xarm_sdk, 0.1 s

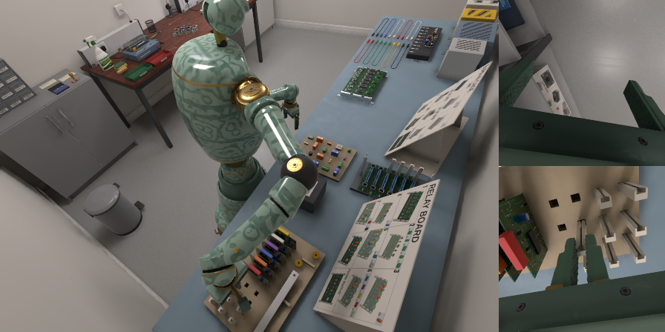R -233 -636 921, 0 1 -100, -91 -42 0, 11. L 398 105 706, 0 0 -100, 0 100 0, 110. Base. Camera -166 -869 1697, 16 62 -77, 89 -42 -15
right.set_servo_cartesian([-233.3, -636.2, 920.7, -179.7, 0.2, -65.1])
right.set_gripper_position(85)
left.set_servo_cartesian([397.8, 104.9, 706.0, 180.0, 0.0, -180.0])
left.set_gripper_position(850)
base.move(0.0, 0.0, 0.0)

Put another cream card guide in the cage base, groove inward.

right.set_servo_cartesian([-222.7, -633.7, 969.0, -179.8, 0.2, -69.3])
right.set_gripper_position(48)
left.set_servo_cartesian([398.1, 105.1, 705.8, 180.0, 0.0, -180.0])
base.move(0.1, 0.0, 0.0)
